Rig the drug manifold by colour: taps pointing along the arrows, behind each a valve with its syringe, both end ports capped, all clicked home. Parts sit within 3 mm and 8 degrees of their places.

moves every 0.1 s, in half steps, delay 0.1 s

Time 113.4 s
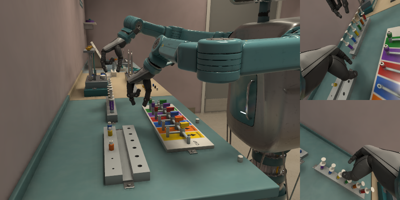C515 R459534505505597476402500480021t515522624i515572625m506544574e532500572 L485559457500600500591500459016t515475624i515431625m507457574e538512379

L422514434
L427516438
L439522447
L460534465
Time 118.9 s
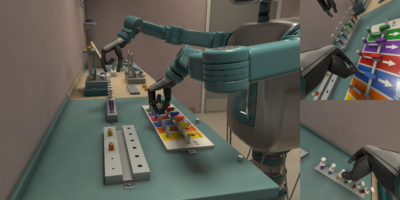C515 R459534505505597476402500480021t515522624i515572625m506544574e532500572 L508566460499600500591501459002t515466624i516444625m507455563e539516376

L501514498
hold
hold
L501516498t503471487i506528486
L501522496t504466483i507532482
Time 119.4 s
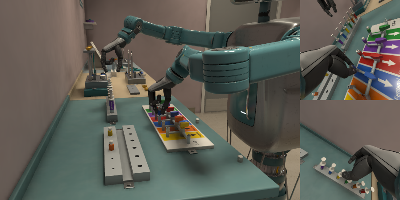C515 R459534505505597476402500480021t515522624i515572625m506544574e532500572 L508566460499600500591501459002t515466624i516444625m507455563e540517376

L503524497t504465483i507533481
L503526497t505466483i507534480
L501524496
L501522496
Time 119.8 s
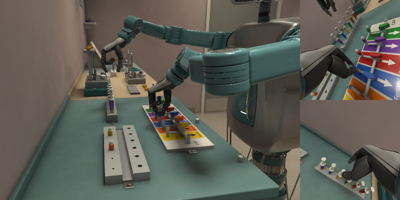C515 R460534505505597476402500480021t515522624i515572625m506544574e532500572 L508567460499600500591501459001t514466624i516444625m507455563e540518376

L501524496
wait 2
L501518496t502482494i503519492
L501514498t500500501i500501500
L501510498t500501500i500499500
L501506498t500501500i500498500
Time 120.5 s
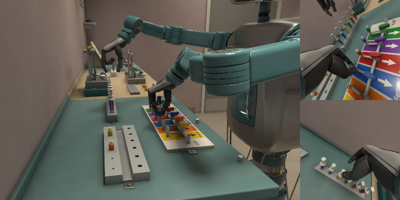C515 R459535505505597476402500480021t515522624i515572625m506544574e532500572 L508568460499600500591501459003t514468624i516443626m507455563e540518376

L500498500t500501499i500499499
L500494500t500502499i500498499
L500480500t500508500i499490500m500501504
L498466499t501507501i499488500
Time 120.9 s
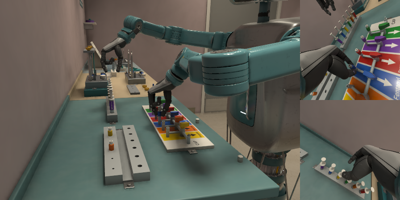C515 R459534505505597476402500480021t515522624i515572625m506544574e532500572 L508567460500600500591500459007t514469623i516440625m507455563e540517376

L496458494t501504501i499493500m500501508e500468494
L491458484
L476468461m499500506
L461482440m499500502
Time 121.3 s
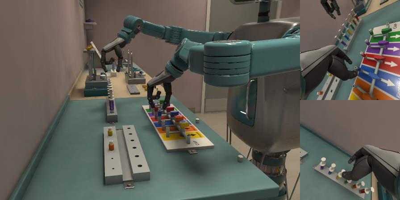C515 R459534505505597476402500480021t515522624i515572625m506544574e532500572 L507559457500600500591500459016t515475624i515431625m507457571e541511373

L451496421m500500502
L447504414m500500502
L444510410
L443510409e536500456
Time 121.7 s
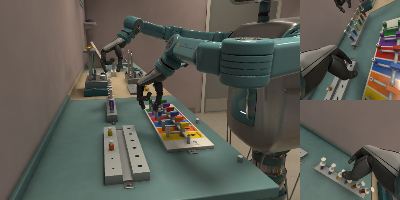C515 R459534505505597476402500480021t515522624i515572625m506544574e532500572 L496558441500600500591500459016t515475624i515431625m506457574e549512362

L443512409e533498463
L444510410e529500470
L445510408e524504477
L444512410e517506483
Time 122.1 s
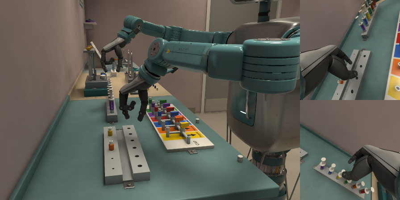C515 R459534505505597476402500480021t515522624i515572625m506544574e532500572 L484560421500600500591500459016t515475624i515431625m506457574e554512355

L448514418e510506491
L455520427e506508496
L470530450
L484540475
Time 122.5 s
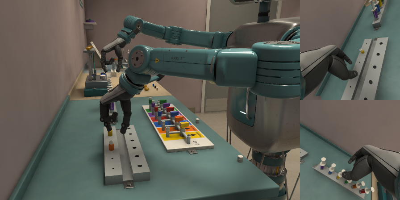C515 R459534505505597476402500480021t515522624i515572625m506544574e532500572 L474564405500600500591500459016t515475624i515431625m506457574e556514354

L495544492
L498540499
L500526500
hold
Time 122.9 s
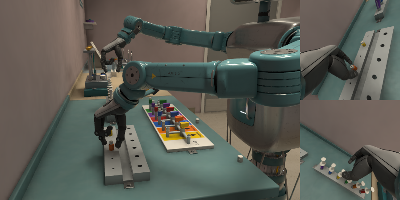C515 R459535505505597476402500480021t515522624i515572625m506544574e532500572 L473572403500600500591500459016t515475624i515431625m506457574e556517355

hold
hold
Lt500495500i500504500
hold
Lt500495500i500504500
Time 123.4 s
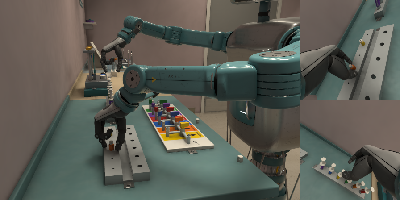C515 R459534505505597476402500480021t515522624i515572625m506544574e532500572 L473573403500600500591500459011t515472624i515434625m506457574e556518355

Lt500496500i500504500
Lt500496500i500504500
Lt500496500i500504500
Lt500496500i500505500
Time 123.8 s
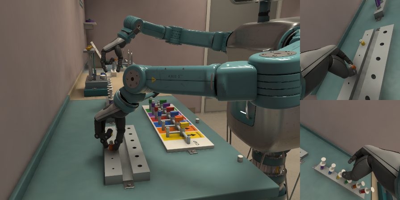C515 R459534505505597476402500480021t515522624i515572625m506544574e532500572 L473572403500600500591500459004t515467624i515438625m506457574e556517355

Lt500496500i501505500
Lt500499500i500501500
Lt501490497i502509497m500500498
Lt502481492i503518492m500500497
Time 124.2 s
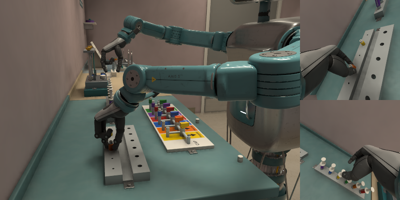C515 R459534505505597476402500480021t515522624i515572625m506544574e532500572 L473572403500600500591500459002t515465625i516440626m506457574e556517355

Lt503475489i505524489m500500497
L500492500i504523489m500500497
L502478501t502475490i504523490m500500497
L508466507m500500497
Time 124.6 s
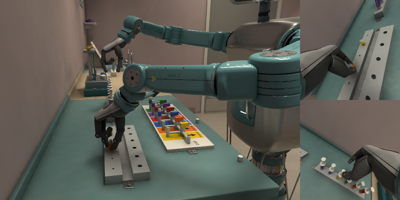C515 R459535505505597476402500480021t515522624i515572625m506544574e532500572 L473570403500600500591500459000t516464624i517441625m506456570e556517355

L518462520m500500497
L533464538
L551474558t507477491i500524489m500500497
L563482571e504486495
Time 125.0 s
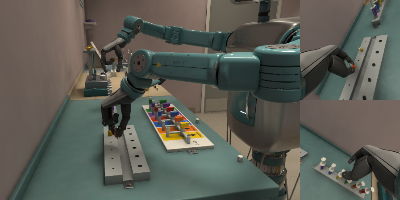C515 R459534505505597476402500480021t515522624i515572625m506544574e532500572 L480563411500600500591500459000t511462623i520441625m506456567e557514353

L568486575t510478491m500500497
L569488578
L569490578t509476490i504523490m500499498
L567490577
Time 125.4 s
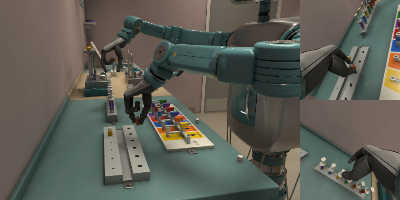C515 R459535505505597476402500480021t515522624i515572625m506544574e532500572 L494561427500600500591500460000t517464624i516441625m506456564e556513355

L569490578
L565494572e471496530
L557500565t501476489e471498532
L543510549e475504527
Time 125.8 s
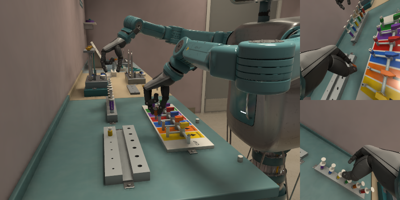C515 R459534505505597476402500480021t515522624i515572625m506544574e532500572 L508559442499600500591500460000t520463624i516441625m506455563e550512361

L525520529t499479491i504521491m500499499
L510520512t498483493i504519492
Lt496490497i501512496
Lt496491497
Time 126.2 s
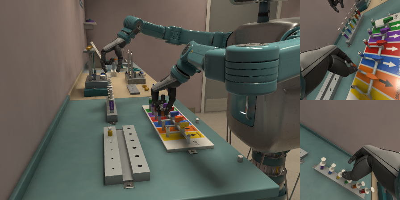C515 R459534505505597476402500480021t515522624i515572625m506544574e532500572 L511563446500600500591500460001t518463624i518440625m506454562e547514363

Lt499490497i500511496
Lt501488496
Lt502482493i503517493
Lt502479492i503520492
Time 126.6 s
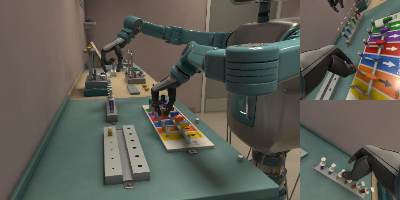C515 R459534505505597476402500480021t515522624i515572625m506544574e532500572 L511563446500600500591500459001t516464624i516441625m506454562e548514363

Li503521491
Lt503478491i504522491
Lt502477490
Lt503476490i505523490
